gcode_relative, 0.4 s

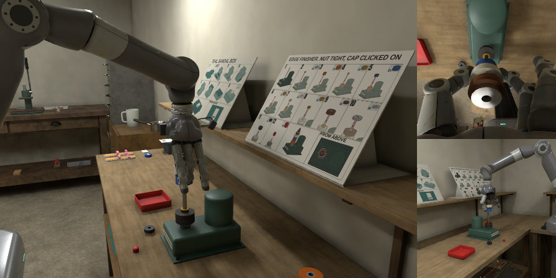R 580 172 231, 1 0 -100, -9 -100 0, 44, tips 0 -35 176, 30 99 175, 0 32 178, -30 108 170. Camera 264 -660 543, 42 88 -23, 90 -43 0

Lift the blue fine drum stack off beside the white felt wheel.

G91 G1 X-4.7 Y-2.3 Z44.2 A0.0 B0.0 C0.0 S29.1
M100 (index) 0.0 -3.9 1.1
